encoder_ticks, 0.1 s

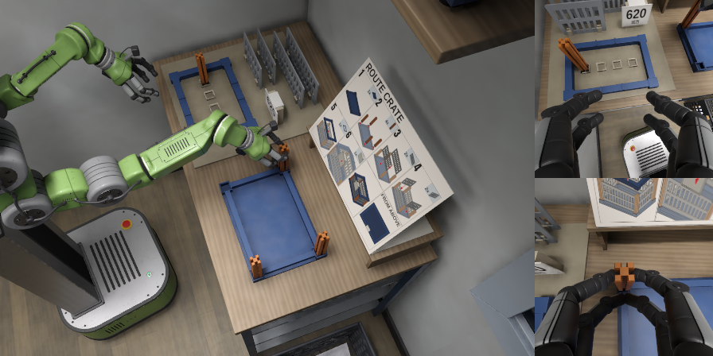R joints 2 -6 62 42 13 -71 120, 683 -241 127, 60 -12 -79, -18 -98 1, 16, tips 18 -15 145, 18 17 146, -18 6 142, -18 -4 141. L joints -9 -54 70 102 38 -102 112, 445 115 203, 53 -19 -83, -34 -94 0, 59, tips 18 37 147, 18 -37 147, -18 -37 147, -18 37 147. Torso joints 762. Base. Camera 328 -838 1268, 22 42 -88, 87 -49 -2
2066,1979,2758,2525,2194,1236,3408,16,18,-15,145,18,17,146,-18,6,142,-18,-4,141,1950,1437,2849,3206,2481,886,3320,59,18,37,147,18,-37,147,-18,-37,147,-18,37,147,762,0,0,2048

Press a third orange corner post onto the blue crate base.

2067,1977,2755,2527,2192,1243,3404,16,18,-16,145,18,18,146,-18,7,142,-18,-5,142,1950,1436,2848,3207,2480,887,3320,59,18,37,147,18,-38,147,-18,-38,147,-18,38,147,762,0,0,2048
